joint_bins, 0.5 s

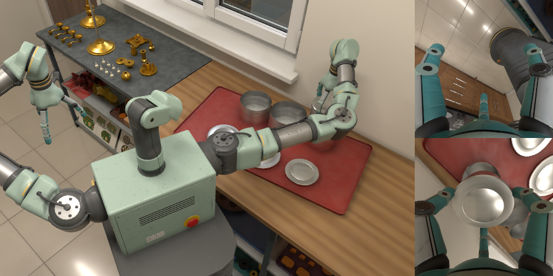R joints 85 103 -66 70 -149 139 43, 188 -755 1001, 0 0 -100, 64 77 0, 109, tips 0 -64 147, 55 30 147, -53 30 147. L joints 116 41 -85 109 -110 131 -65, 411 185 1117, 0 0 -100, 0 -100 0, 142, tips 0 82 147, 71 -41 147, -71 -41 147. Torso joints 315. Base. Camera -542 122 1919, 61 -30 -73, -44 -90 0

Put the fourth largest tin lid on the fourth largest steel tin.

123 133 117 129 153 102 145 170 128 128 128 128 128 128 128 128 128 128 128 128 128 128 128 128 255 128 128 128 128 128 128 128 128 128 128 128 128 128
